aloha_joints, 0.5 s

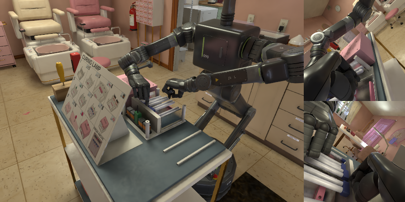R joints 68 28 -59 85 100 -50 -40, 538 23 109, 11 44 -89, 18 88 45, 0, tips 21 44 80, 17 46 124, 6 44 74, -10 40 66, -23 39 60. L joints 113 44 -126 122 71 -2 9, 402 13 92, 21 -37 -90, -13 90 -41, 0, tips 21 -43 81, 18 -41 122, 6 -44 74, -10 -40 66, -22 -39 60. Torso joints 240. Base. Camera 979 608 577, -53 -66 -53, -79 62 2
[1.969, 0.767, -2.197, 2.132, 1.238, -0.039, 0.155, 0.00, 0.021, -0.043, 0.081, 0.018, -0.041, 0.122, 0.006, -0.044, 0.074, -0.010, -0.040, 0.066, -0.022, -0.039, 0.060, 1.189, 0.491, -1.034, 1.487, 1.754, -0.869, -0.706, 0.00, 0.021, 0.044, 0.080, 0.017, 0.046, 0.124, 0.006, 0.044, 0.074, -0.010, 0.040, 0.066, -0.023, 0.039, 0.060, 0.240, 0.000, 0.000, 0.000]

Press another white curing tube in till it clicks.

[1.785, 0.868, -1.975, 2.201, 1.203, -0.206, 0.092, 0.00, 0.021, -0.044, 0.080, 0.016, -0.049, 0.125, 0.006, -0.044, 0.074, -0.010, -0.040, 0.067, -0.022, -0.039, 0.060, 1.174, 0.488, -1.049, 1.471, 1.745, -0.876, -0.721, 0.00, 0.021, 0.044, 0.080, 0.019, 0.038, 0.120, 0.006, 0.043, 0.075, -0.010, 0.040, 0.066, -0.022, 0.039, 0.061, 0.239, 0.001, 0.000, 0.000]
